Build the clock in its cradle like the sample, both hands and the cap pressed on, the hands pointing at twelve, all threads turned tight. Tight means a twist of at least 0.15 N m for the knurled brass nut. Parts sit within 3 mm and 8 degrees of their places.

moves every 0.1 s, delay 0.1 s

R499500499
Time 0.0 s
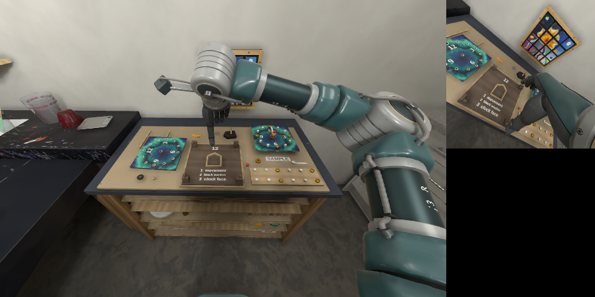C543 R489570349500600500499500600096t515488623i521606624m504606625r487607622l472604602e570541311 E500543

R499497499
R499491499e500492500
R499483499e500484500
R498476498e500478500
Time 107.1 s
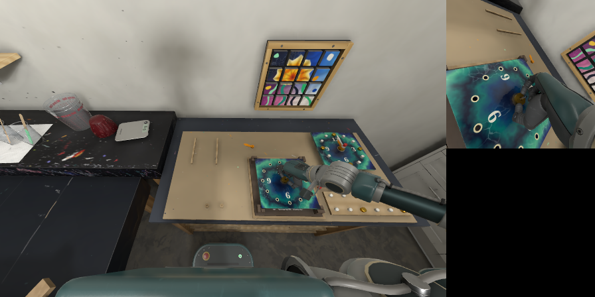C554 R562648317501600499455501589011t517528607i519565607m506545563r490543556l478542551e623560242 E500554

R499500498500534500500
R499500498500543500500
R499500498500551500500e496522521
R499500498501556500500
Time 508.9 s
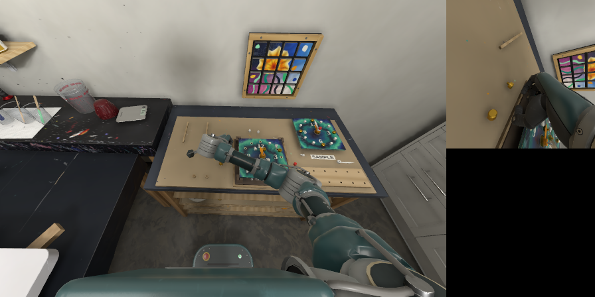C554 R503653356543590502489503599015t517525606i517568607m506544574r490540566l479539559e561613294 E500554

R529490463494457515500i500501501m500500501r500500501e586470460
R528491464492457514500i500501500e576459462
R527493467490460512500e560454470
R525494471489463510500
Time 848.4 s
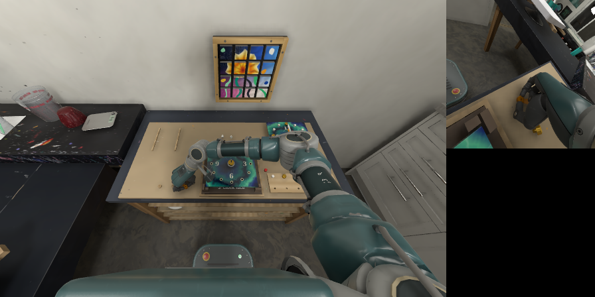C554 R455663315500600500413499450004t518533606i518560608m507545562r490543556l478542551e551589313 E500554

Rt500497501i500502500
Rt500497500i500502500
Rt500495500i499506500m500500501r500499501l500500501
Rt499491500i498510499m500499505r500498504l501498503
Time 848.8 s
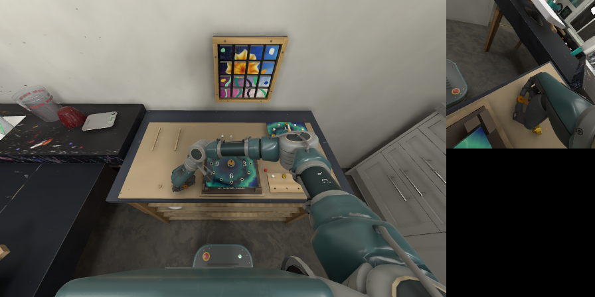C554 R455663315500600500413499450009t518529607i518562608m507545563r490543556l478542551e551589313 E500554

R500498499t499493501m500498507l501497504
R500496499t499497500m500498508r500499506l500499504
R499492499i500501500m500500506l500500503
R499489499r500500502
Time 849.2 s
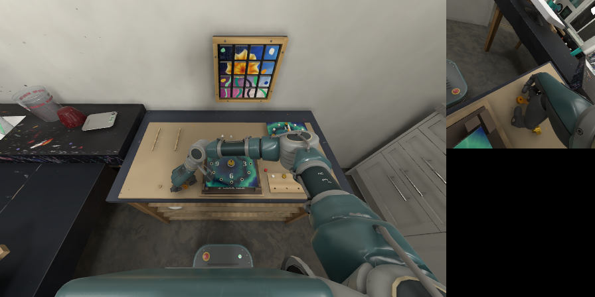C554 R455662315500600500413499450020t517522607i517572607m507543570r490541560l478539555e551588313 E500554

R499486499m499501502r500500502l501500502
R501485499501499499500r500500502
R507487502500495499500m500500501r500500502l500500502
R514489506500490500500r500500502
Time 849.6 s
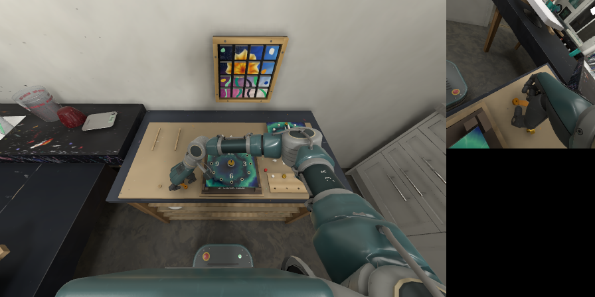C554 R456657315500600500414500450020t516522607i517572607m506544574r490541564l479540558e552586314 E500554

R523488511500484500500l500500501
R531485514500479500500r500499501
R539484519500474500500l501499501e510488502
R546485521500470499500e508485503
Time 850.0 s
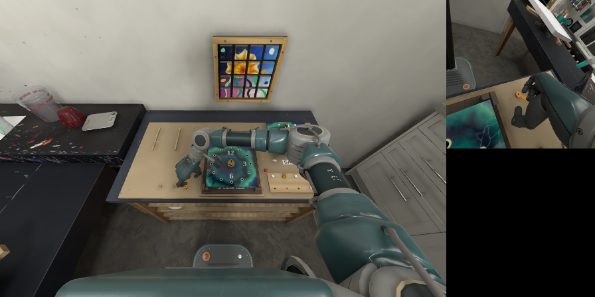C554 R467651320500600500429500430020t516522607i517572607m506544574r490540566l478540559e557582314 E500554

R551486524501466499500e505485504
R552487524500465499500e504486503
R550489524500466499500e500487504
R546491521500469499500e501487503
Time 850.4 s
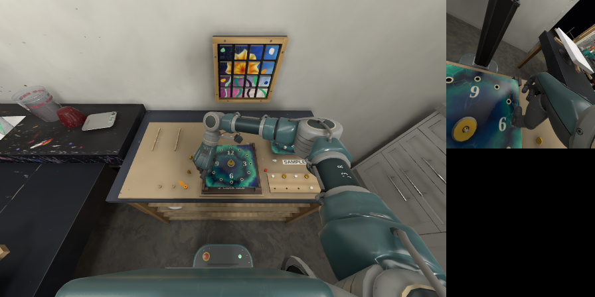C554 R485646329500600501463500407020t516522607i517572607m506544574r490540566l479539560e559577315 E500554

R538493517500474499500
R531494514500479499500
R522495510501485498500
R515497507501490498500
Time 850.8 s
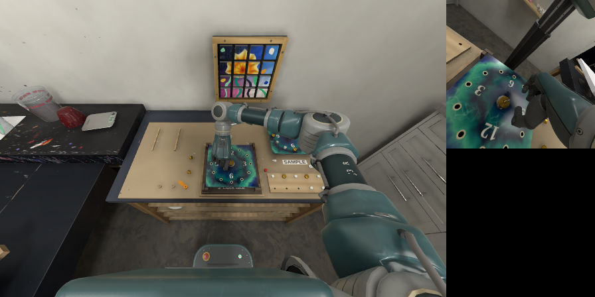C554 R502642337499600500503500400020t516522607i517572607m506544574r490540566l479539560e561573316 E500554

R507498503500495499500
hold
hold
hold
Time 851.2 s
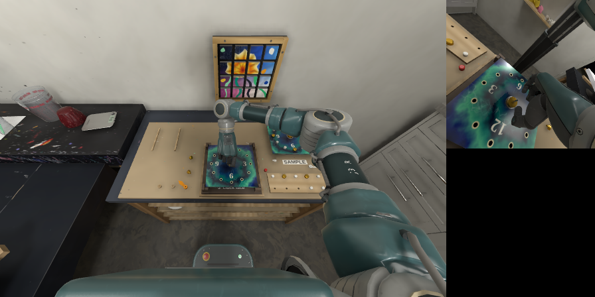C554 R505642339500600500509500400020t516522607i517572607m506544574r490540566l479539560e561572316 E500554

hold
R499507499t500501499i500499500
R499515499501500500500t500504499i500497499m500500499r500501498l500501499
R499519498t500501500i500499500m499500500r500501500
R499517498t500503499i500497499m500500499r500500499l500500499
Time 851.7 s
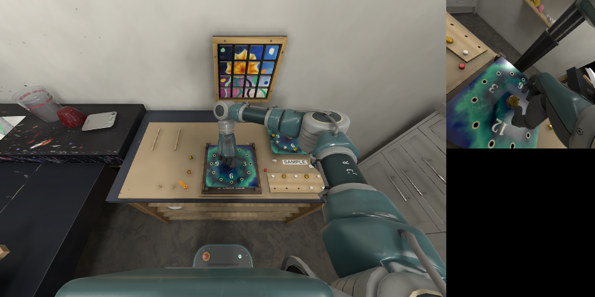C554 R505646339500600501509501400017t516525606i517570607m506544574r490540565l479539559e560575316 E500554

R499513499t501499501i500500501m500500501r500500501l500500501
R499509499e496502500
R500504499
R500501499t500499500
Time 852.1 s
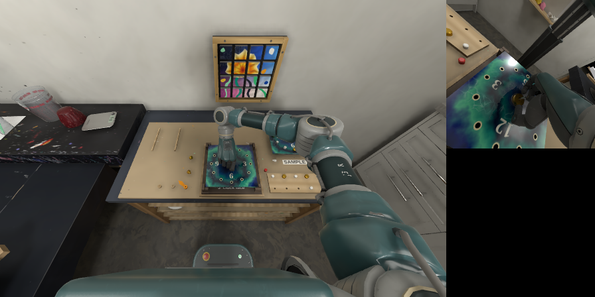C554 R505651339500600501509501400017t517524607i517569608m506544574r490541566l478539560e559576315 E500554

hold
hold
hold
Rt500505500i500495500
R499499499500501500500
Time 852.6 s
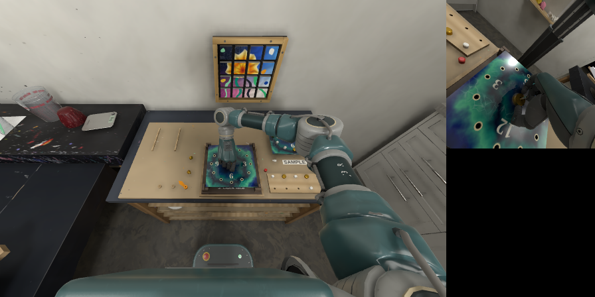C554 R505651339500600501509501400016t517525607i517568608m506544574r490541566l478539560e559576315 E500554

R499499499500502500500i501495500
R499500499500503500500t500500499i501498499
R499500499500508500500t500505497i501493496m500500497r500500498l501500498
R499499500500516500500t501510495i502489494r500500497
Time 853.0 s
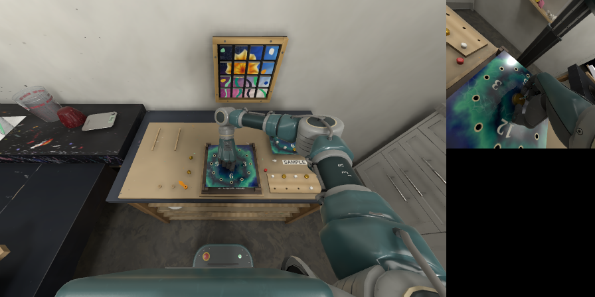C554 R505651339500600501503500400012t517527606i518565607m506544574r490541566l479539559e560577315 E500554

R500499500500533500500t501512495i502488494m500500497r500500497l501500497
R500499501500548500500t501513495i502487495m500500497r500500497e536504486
R501499501500556501500t502513495m500500497r500500497l500500498
R501499501500558501500m500500497r500500497l500500498e547502477
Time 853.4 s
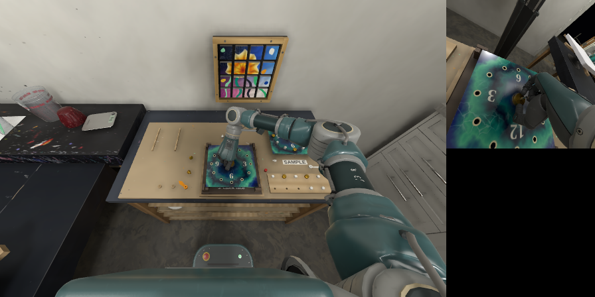C554 R505651339501600500456501410011t516528606i518564607m506544570r490540562l479540557e568578312 E500554

R501499500500559500500m500500497r500500497l500500498
R501499500500558500500e544495473
R501499499500553501500m500500497r500501497l500501498
R501499499501548501500
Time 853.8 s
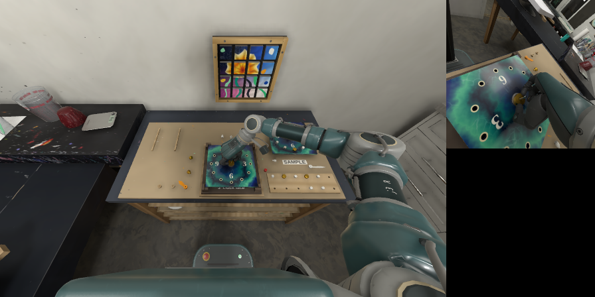C554 R506651340501600500402501479011t516528607i517564608m506544566r490541559l479540554e589577300 E500554

R501500499500544500500t504513494m500500497l500501498e521485487
R500499498500539500500m500501498r499501498l500501498e515492489
R500499497500536501500e513509484
R499500497500536501500e511530477
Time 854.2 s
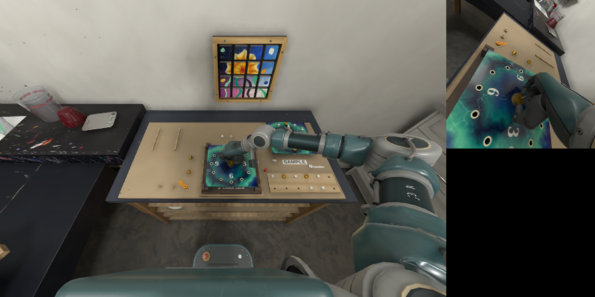C554 R506651340501600500404501529011t517528607i517564608m506544563r490542556l478541551e595573296 E500554

R500500497500538500500e506536477
R500500497501542499500
R500500497501546499500
R499500497500550500500
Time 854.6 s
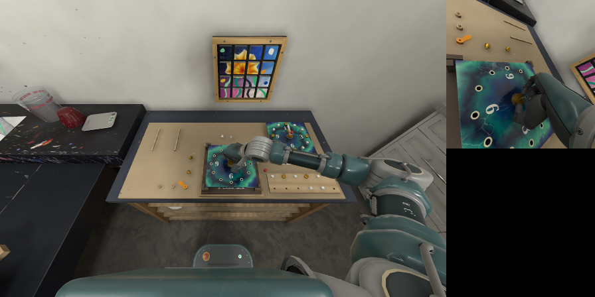C554 R507651340500600500435500576011t517528607i517565608m506545563r490542556l478542551e598586288 E500554

R499500497500554500500
R498501497500558499500e463536509
R498501497500559499500e455530516
R498501498500559499500
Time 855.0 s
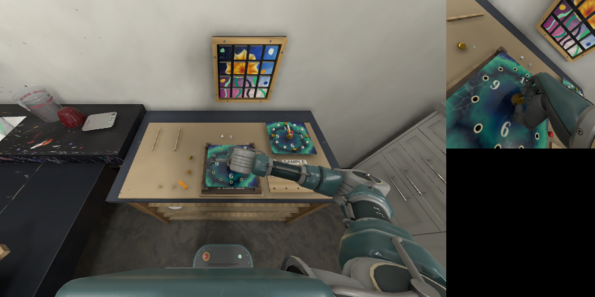C554 R507651339499600500506500600011t517528607i517565608m506545563r490542556l478542551e588600288 E500554

R498501498500558499500e446527513
R497501497499550499500e457502524
R496501498499540499500e473466542
R497501498499533499500e481449546
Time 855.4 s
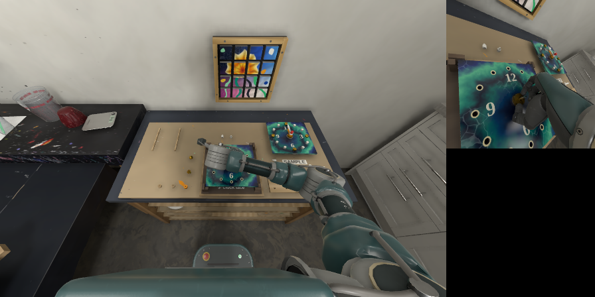C554 R507651339499600501573500569011t517528607i517565608m506545563r490542556l478542551e570608295 E500554

R498501498499531499500e480454537
R498501498498531499500e480466525
R498501498499531500500e481475518
R498501498499522500500
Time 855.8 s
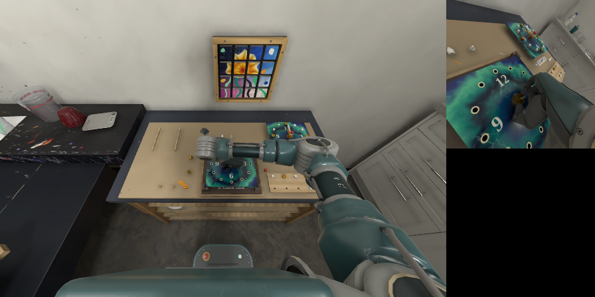C554 R507651338500600501595500531011t516528607i517565608m506545563r490542556l478542551e562591309 E500554

hold
R499501499e498497502
hold
hold
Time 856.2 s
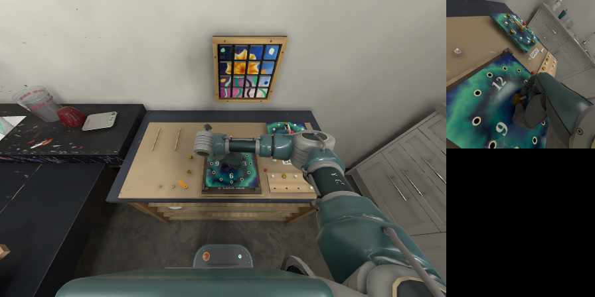C554 R506651338500600501598500517011t517528607i517565608m506545563r490542556l478542551e559587312 E500554

R499500499500500500500
hold
hold
hold
R499500499500500500500
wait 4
R499500499500499500500t502507497i501493497r500501500
R499501499499497499500t500501500i500499500r500500499e499491504
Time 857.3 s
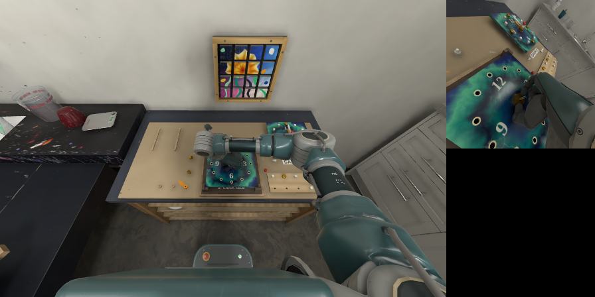C554 R506651338500600501598500518011t517528607i517565608m506545563r490542556l478542551e559587312 E500554

R499501499499490499500t500499500i500501500r500499500e501484506
R500501499500481500500t500498500i500502500r500499500
R501500499500465500500t500497500i500502500
R501500500500450500500t499497501i500502500r500501500e525474500
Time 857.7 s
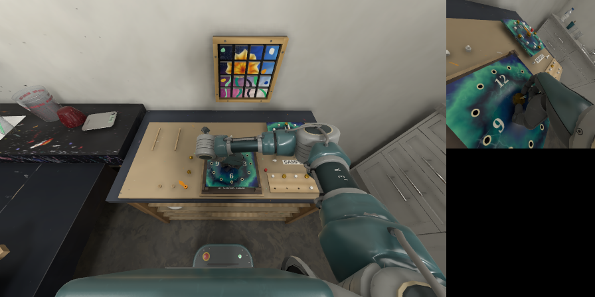C554 R507651338500600501590500544015t517526607i517567608m506545563r490541556l478542551e562581313 E500554

R500499500500442500500t499497500i499503500
R500499500500441500500m500500502r500500501l500499501
R499499500500441500500m500499506r500499504
R499499500501441500500t501500499i500500499m500500506l501498505
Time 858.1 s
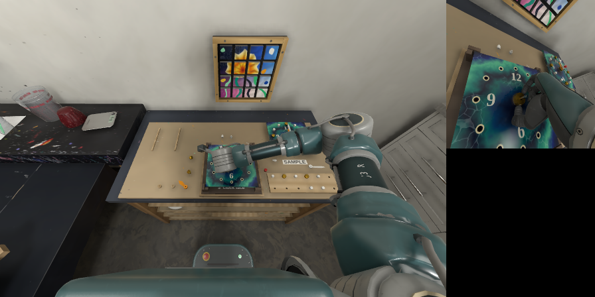C554 R507651339500600500538500592019t516523607i517570608m506545564r490541557l478541552e572572312 E500554

R499498500501441501500m500500506r500499507l501499504e538474481
R499499501500442501500m500500505
R498498501500445501500m500499504r500500504l500500502
R498499501500449501500r500500502e510475494
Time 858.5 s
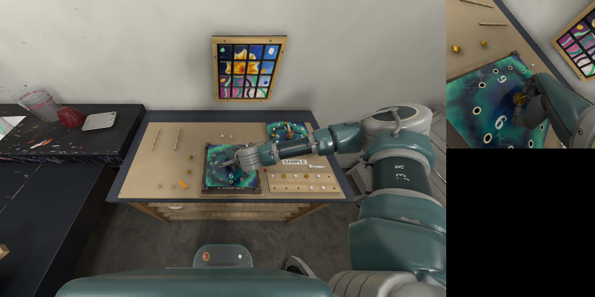C554 R507651339501600500449500586018t517523606i517570607m506544573r490540564l478540556e588558304 E500554

R497499501500453501500l500500502
R496499500500456501500e476459514
R497498501501466501500l500500502e464457518
R498498503501482502500e472470512
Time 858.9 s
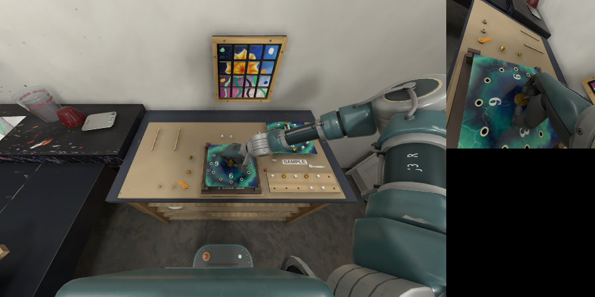C554 R506651339501600500409501542018t517523606i517570607m506543574r490540565l478539558e581543308 E500554

R499498502501494500500l501500501e486487506
hold
Rr500500501
Rm500500501
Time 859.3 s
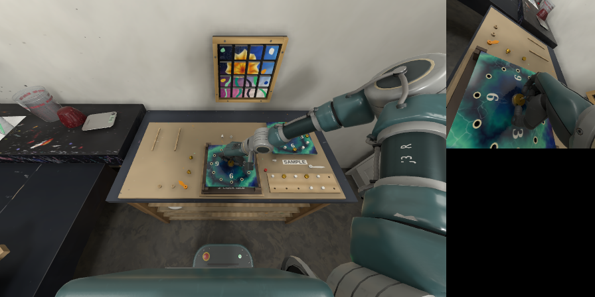C554 R507651340500600500407500537018t517523606i517570607m506543574r490540566l479539559e578541309 E500554

hold
hold
hold
hold
R498500497e498500501
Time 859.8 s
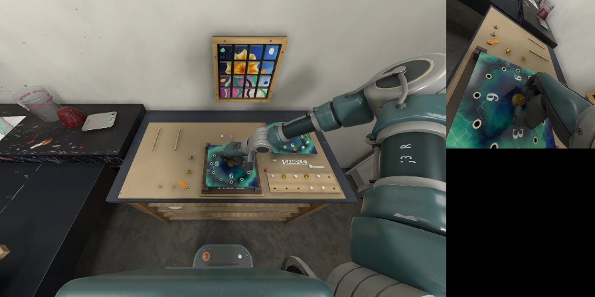C554 R506651340500600500407500537018t517523606i517570607m506543574r490540566l479539559e578541309 E500554

Re500499500
hold
hold
hold
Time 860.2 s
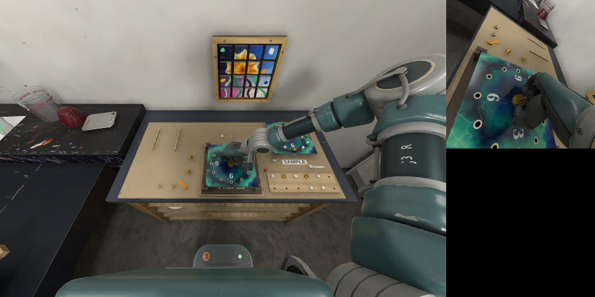C554 R506651340500600500407500537018t517523606i517570607m506543574r490540566l479539559e579541309 E500554

Re503504499
Re510511496
Re518519492
Re522526489
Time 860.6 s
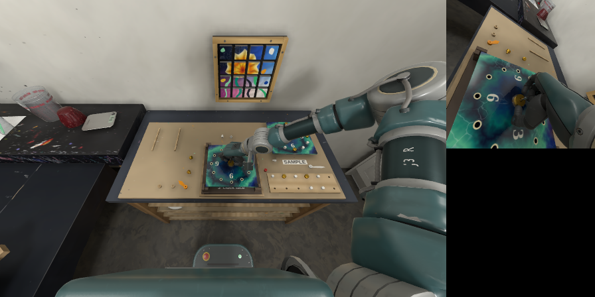C554 R506651340500600500407500537018t517523606i517570607m506543574r490540566l479539559e581543308 E500554

Re523530487
hold
R499500499501500500500
hold
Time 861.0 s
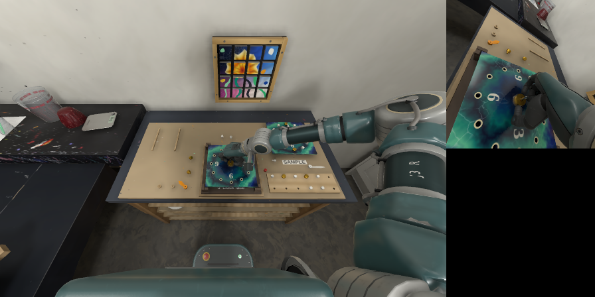C554 R506651340500600501407500537018t517523606i517570607m506543574r490540566l479539559e588554304 E500554

R499499499
hold
hold
hold
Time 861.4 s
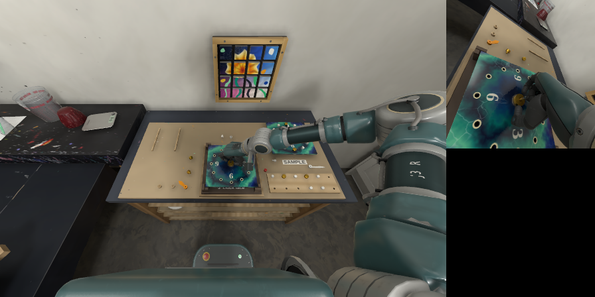C554 R506651340500600501407500537018t517523606i517570607m506543574r490540566l479539559e589553304 E500554

hold
R499500499
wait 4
R500500498
hold
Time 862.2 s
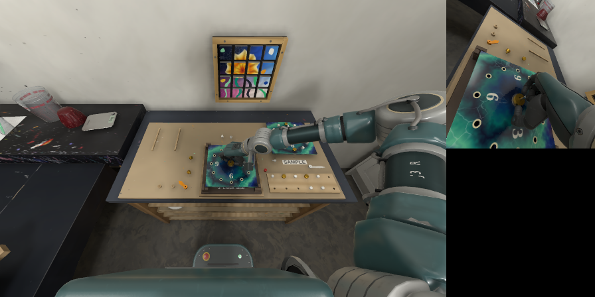C554 R507651340500600501407500537018t517523606i517570607m506543574r490540566l479539559e589553304 E500554

hold
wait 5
R499499499
hold
R499500499501500499500
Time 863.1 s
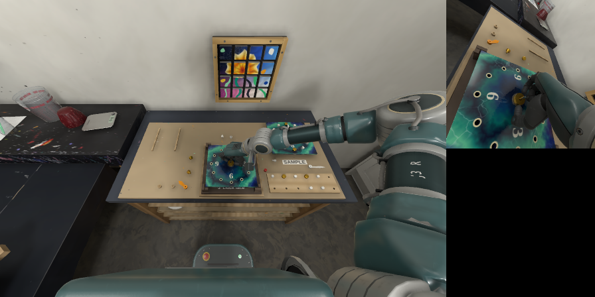C554 R507651340500600501407500537018t517523606i517570607m506543574r490540566l479539559e589553304 E500554

hold
hold
R499499499
hold
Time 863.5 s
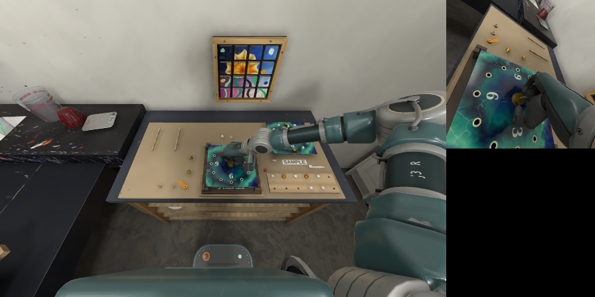C554 R507651340501600502407500537018t517523606i517570607m506543574r490540566l479539559e589553304 E500554

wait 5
R500500498
hold
hold
hold
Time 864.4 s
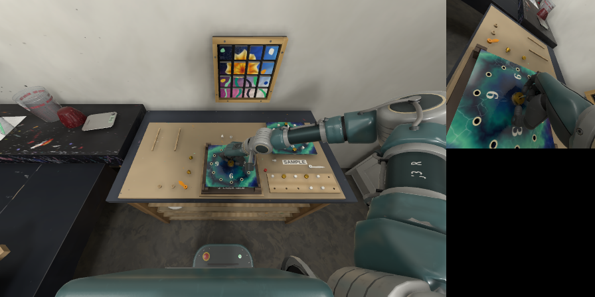C554 R507651340501600502407500537018t517523606i517570607m506543574r490540566l479539559e589553304 E500554

R498497499500499500500t500499500i500501500
R498494499500498500500e501501499
R499493500500496500500i500501500e505503496
R499494499500494500500
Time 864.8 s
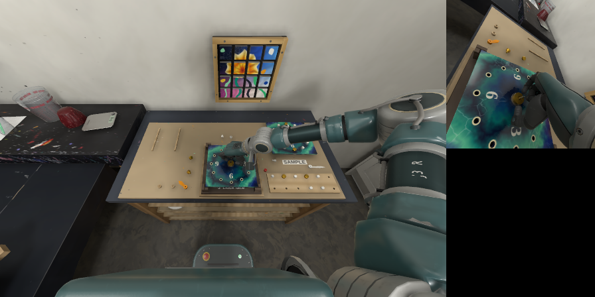C554 R507650340501600501406500535019t517522606i517571607m506543574r490540566l479539559e590553303 E500554

R499495499500490500500
R498496499500486499500
R498498499500477499500e506528494
R498499499500469499500
